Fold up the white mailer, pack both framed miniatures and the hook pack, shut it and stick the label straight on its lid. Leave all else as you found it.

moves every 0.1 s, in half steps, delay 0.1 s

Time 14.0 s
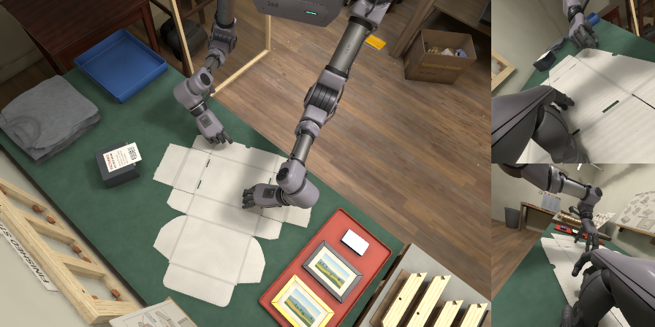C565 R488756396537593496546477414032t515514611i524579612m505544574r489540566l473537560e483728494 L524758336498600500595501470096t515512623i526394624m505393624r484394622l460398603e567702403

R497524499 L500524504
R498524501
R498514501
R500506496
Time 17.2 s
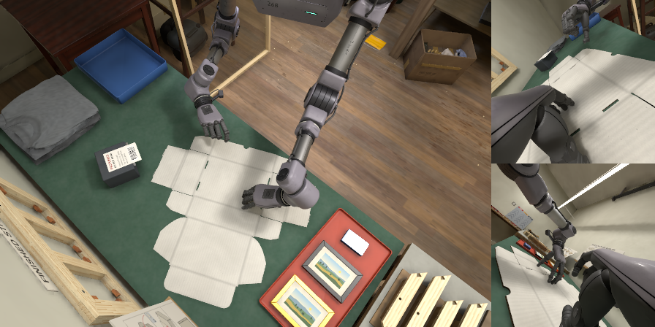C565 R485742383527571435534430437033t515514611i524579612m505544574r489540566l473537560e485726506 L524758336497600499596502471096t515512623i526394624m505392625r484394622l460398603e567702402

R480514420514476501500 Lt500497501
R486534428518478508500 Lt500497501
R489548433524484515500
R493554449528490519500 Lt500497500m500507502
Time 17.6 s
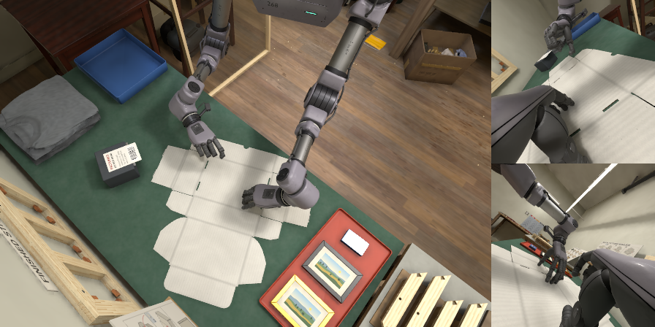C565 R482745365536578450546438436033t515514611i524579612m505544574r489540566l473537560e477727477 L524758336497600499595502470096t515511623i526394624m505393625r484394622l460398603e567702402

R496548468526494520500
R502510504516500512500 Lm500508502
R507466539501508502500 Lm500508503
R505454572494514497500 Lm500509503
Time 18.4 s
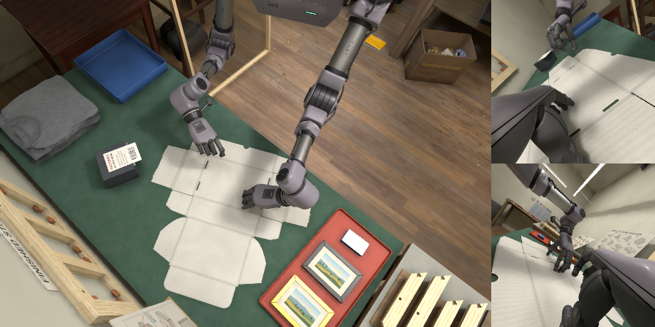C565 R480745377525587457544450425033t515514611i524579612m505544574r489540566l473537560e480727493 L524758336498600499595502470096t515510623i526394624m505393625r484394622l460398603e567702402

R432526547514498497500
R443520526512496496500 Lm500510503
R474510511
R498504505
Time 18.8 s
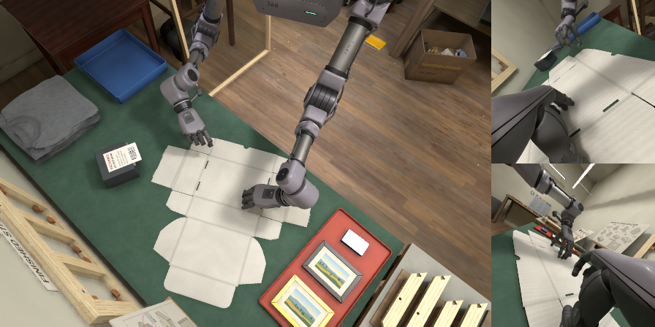C565 R469749386526590464543456422033t515514611i524579612m505544574r489540566l473537560e465723499 L523758336497600499595502470096t515510623i526394624m505394625r484394622l460398603e567702402

Lm500508503
hold
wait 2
Lt501499500
hold
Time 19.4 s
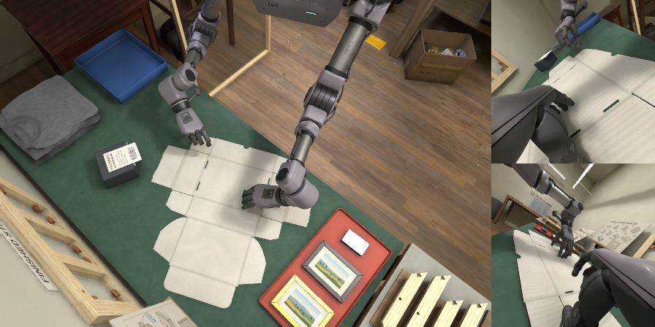C565 R469749386526590464543456422033t515514611i524579612m505544574r489540566l473537560e464723500 L524758336497600499595502470096t515509622i526394624m505394625r484394622l460398603e566702402

R500502504
Lt501499501
hold
R502502504
Lm500508503
hold
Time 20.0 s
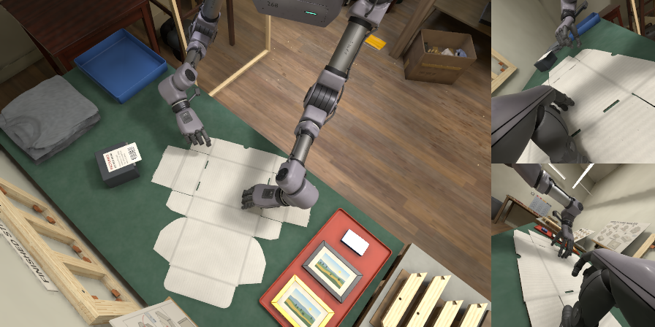C565 R469750386526590464543456422033t515514611i524579612m505544574r489540566l473537560e464723500 L523758336498600499595502470096t515509623i526394624m505394625r484394622l460398603e566702402

hold
Lt501500500
hold
hold
hold
hold
hold
hold
Lt502500500
hold
hold
hold
Lt501499500m500507502
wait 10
Lt500499500
Lm500508503
hold
hold
Lm500508503
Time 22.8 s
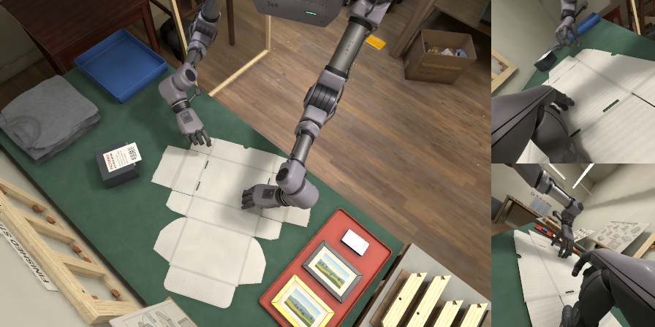C565 R469750386526590464543456422033t515514611i524579612m505544574r489540566l473537560e464723500 L524758336498600499595502470096t516509623i526394624m505393625r484394622l460398603e566702402

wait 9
R524510515514496497500
R547518525528492492500
R561520529533490489500
R561522529533490489500
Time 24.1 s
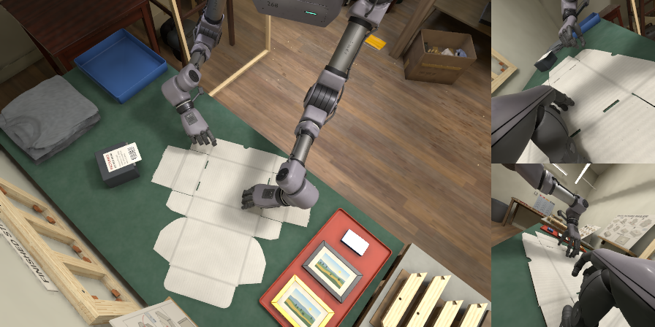C565 R477753391532593479545466418033t515514611i524579612m505544574r489540566l473537560e471726497 L524758336497600499595502470096t516509623i526394624m505394625r484394622l460398603e567702402

R553534526528492489500
R544544522525494491500
R525536514515496494500
R508518507
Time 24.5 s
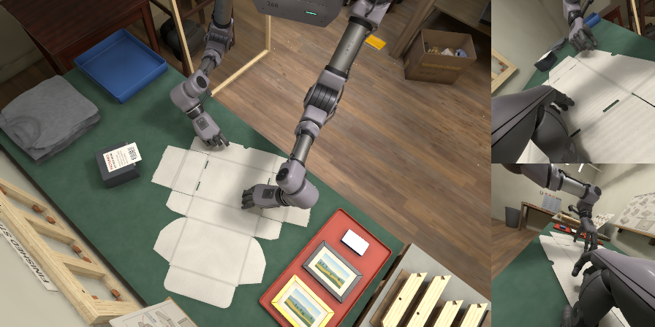C565 R486760395537593496547477415033t515514611i524579612m505544574r489540566l473537560e481727493 L524758336497600499595502470096t516508623i526394624m505393625r484394622l460398603e567702402

R500508504
R500510504
R502510504
hold
Rt499498502
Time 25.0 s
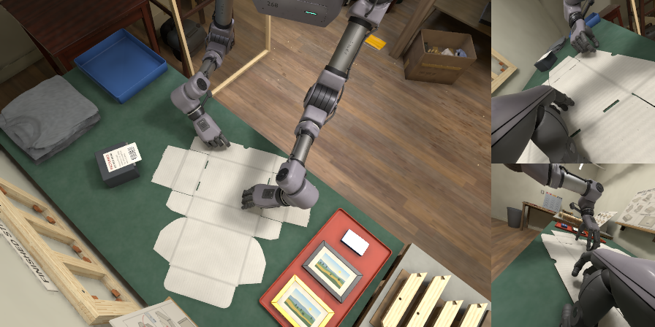C565 R485760395537593497548478415032t516514610i524579612m505544574r489540566l473537560e481727492 L523758336497600499595502470096t516509623i526394624m505394625r484394622l460398603e567702402

hold
Rt498498502
hold
Rt498498502
hold
Rt497497502
Lm500507502
Rt497497502
hold
Rt497497502
hold
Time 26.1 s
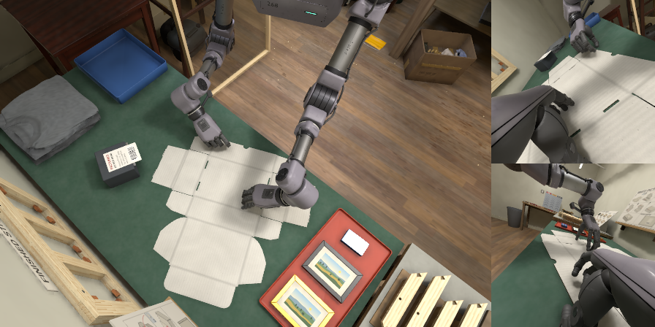C565 R486760395537593497548478415032t516514611i524579612m505544574r489540566l473537560e481728492 L523758336498600499595502470096t516509623i526394624m505394625r484394622l460398603e566702402

hold
hold
hold
Rt497496502 Lm500507503
Rt496496502
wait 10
Rt496496501
hold
hold
hold
hold
hold
hold
hold
Lt500499501
hold
Lm500508503
hold
Rt497497501
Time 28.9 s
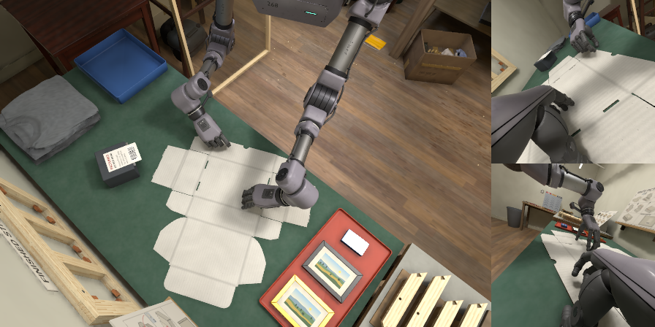C565 R486760395537593497548478415033t515513610i524579612m505544574r489540566l473537560e481728492 L523758336498600499595502470096t516508623i526394624m505394625r484394622l460398603e566702402

hold
hold
hold
hold
Rt497497501
Lt499500500
Lt499499500
Rt497497500
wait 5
Rt497496501
Lm500508502
R500506496
R502504487
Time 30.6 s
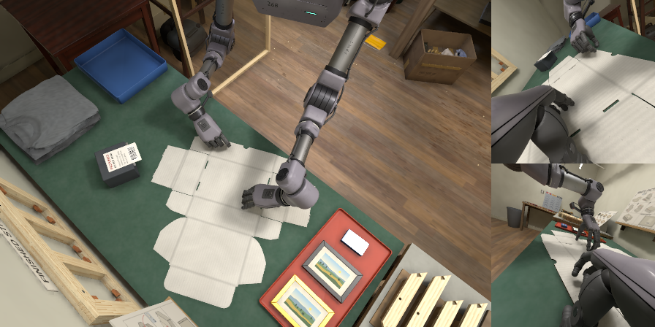C565 R486760395537593497548478415034t516512610i524579612m505544574r489540566l473537560e482728491 L524758336498600499596502470096t515508623i526394624m505393625r484394622l460398603e566702402

R507502483t497497501
R509504484t497498501 Lt500499500
R508504489 Lt501500500
hold
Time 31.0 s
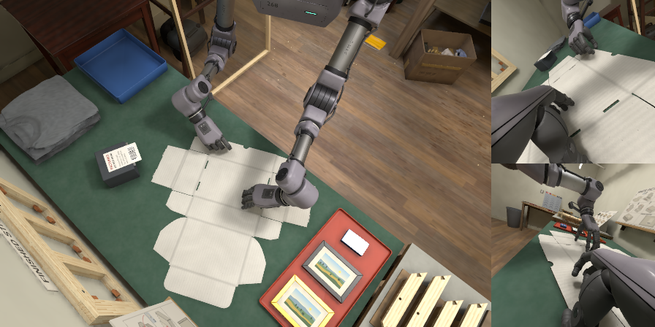C565 R487760391537593497548478415038t514509610i524579612m505544574r489540566l473537560e484728487 L523758336498600499596502470096t515508623i526394624m505394625r484394622l460398603e566702402

hold
Lt500499500
Lt500499500m500507503
Rt499500500
hold
hold
hold
Rt500500501
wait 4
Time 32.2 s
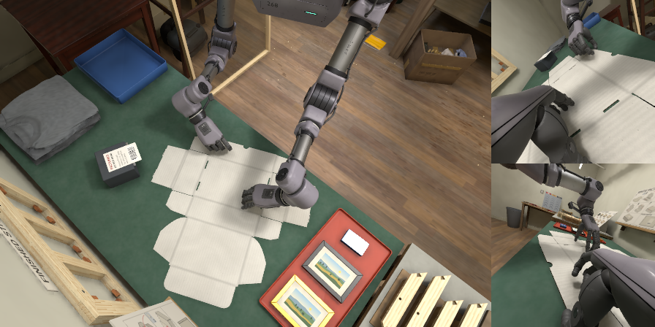C565 R487760391537593497548478415037t515509610i524579612m505544574r489540566l473537560e484728487 L523758336498600499595502470096t516509623i526394624m505394625r484394622l460398603e566702402

hold
hold
Lm500507503
Rt500500501
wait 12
R504504503493502504500 Lm500506502
R505504504487504509500
R505502504482504512500
R503502505481504510500
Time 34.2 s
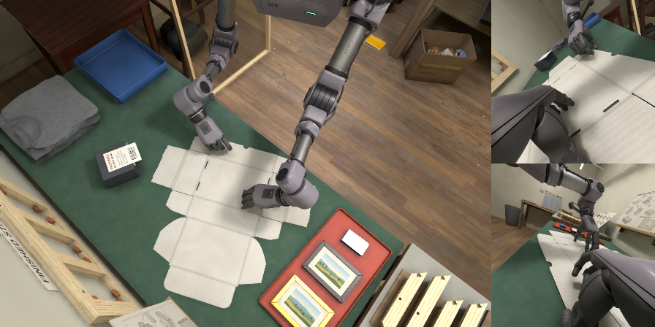C565 R487759391533594491547475415037t515509610i524579612m505544574r489540566l473537560e487728490 L523758336498600499595502470096t516509623i526394624m505394625r484394622l460398603e566702402

R502500504480506509500 Lm500506503
R502500504480506509500
R503500505480506509500
R501500506480506509500 Lt501500500
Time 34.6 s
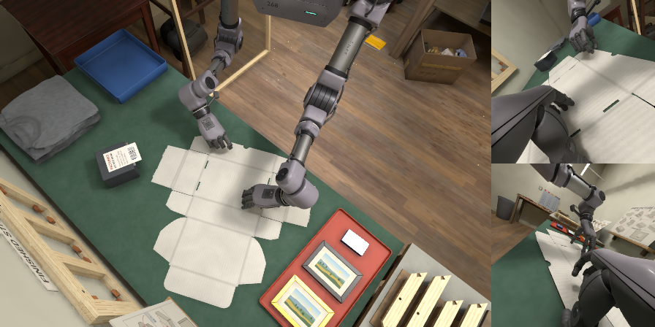C565 R487759391527594479547468417038t515509611i524579612m505544574r489540566l473537560e490728494 L524758336498600499595502470096t515508623i526394624m505393625r484394622l460398603e566702402

R500500504479506507500
R500498504477506503500
R498498505477508503500
R500498504477508503500
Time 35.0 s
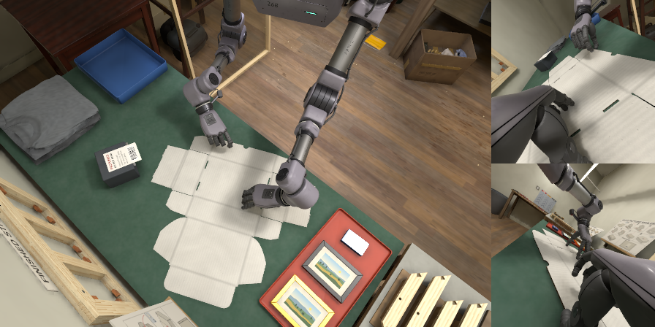C565 R487758391521591465545459421038t515508611i524579612m505544574r489540566l473537560e493727501 L524758336498600499595502470096t516508623i526394624m505393625r484394622l460398603e567702402

R500492504470508500500 Lm500507502
R498490505467508497500t499501500
R496492505477506499500
R498496501488502499500
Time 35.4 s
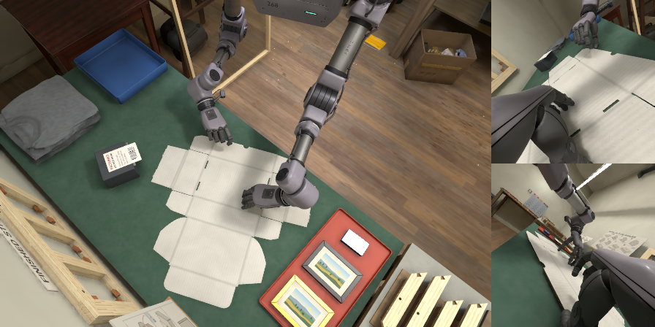C565 R486756391518582446540443428038t515508611i524579612m505544574r489540566l473537560e493725510 L523758336498600499595502470096t516509623i526394624m505394625r484394622l460398603e566702402

R500498500496500500500
hold
hold
hold
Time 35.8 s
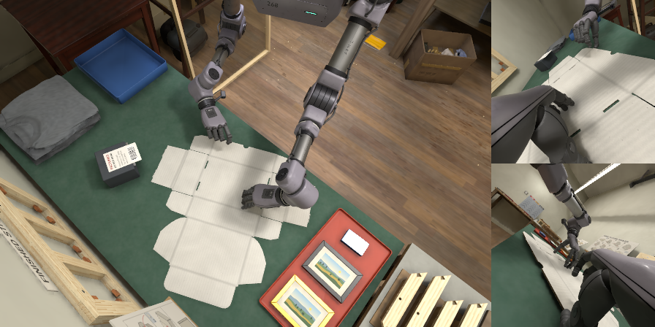C565 R486755391518580443540441429038t515508611i524579612m505544574r489540566l473537560e492725510 L523758336498600499596502470096t516509623i526394624m505394625r484394622l460398603e566702402

hold
Rt498501499
hold
hold
Rt498502500
hold
hold
hold
Lm500507503
hold
hold
hold
hold
hold
Rt498502500
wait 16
R498490496487502498500
R495480496477504494500
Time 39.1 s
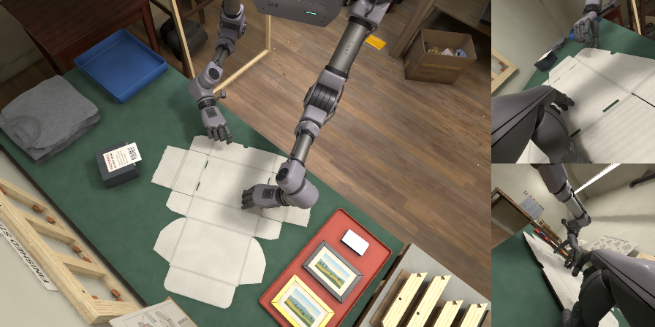C565 R486755391518580443539441430038t514509612i524579612m505544574r489540566l473537560e492724511 L523758336498600499596502471096t516508623i526394624m505393625r484394622l460398603e566702402

R494472497477504492500
R494468494483502493500
R497466486491498496500 Lt499499500
R497466481495496496500
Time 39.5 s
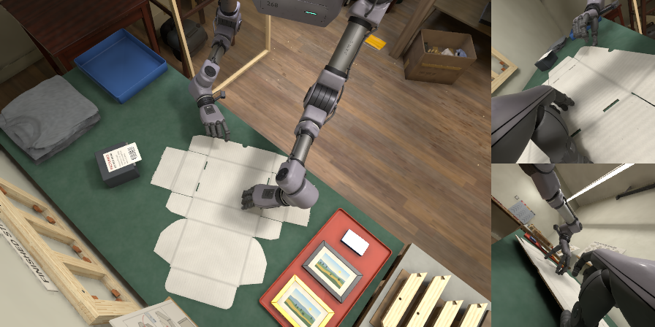C565 R485750390520571433535430437039t514507612i524579612m505544574r489540566l473537560e486723514 L523758335498600499596502471096t517509623i526394624m505393625r484394622l460398603e567702402

R498474483
hold
R502496495t499503499
hold
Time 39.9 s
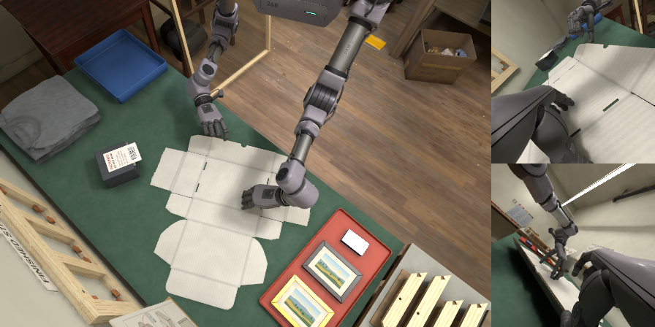C565 R485746388522570433535430438039t514508612i524579612m505544574r489540566l473537560e485724512 L523758335498600499596502472096t516508623i526394624m505393625r484394622l460398603e567702403

R503498496
Lt498499500
hold
hold
Rt500503500 Lm500508502
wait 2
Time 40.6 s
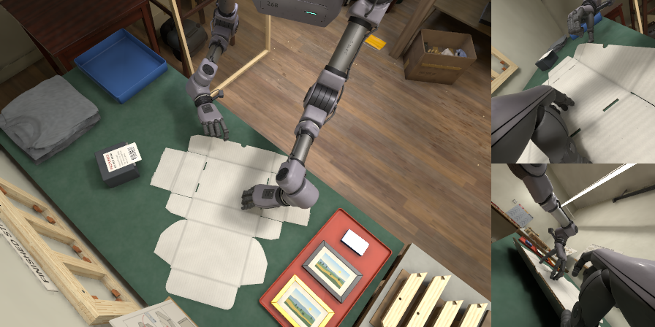C565 R485746388522570432535430438038t515509612i524579612m505544574r489540566l473537560e485724512 L523758335498600499596502472096t515509622i526394624m505393625r484394622l460398603e567702403

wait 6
Lm500508503
hold
hold
Rt499503499 Lt500499501
Lm500509503
hold
hold
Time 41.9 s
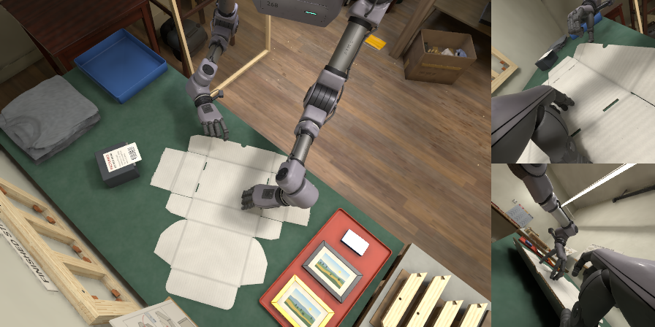C565 R485746388522570432535429438037t515509611i524579612m505544574r489540566l473537560e485724512 L523758335498600499596502472096t516508623i526394624m505393625r484394622l460398603e566702403

hold
Rt498502500
hold
hold
hold
Lm500509502
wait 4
Rt499502499
R496492488502496499500
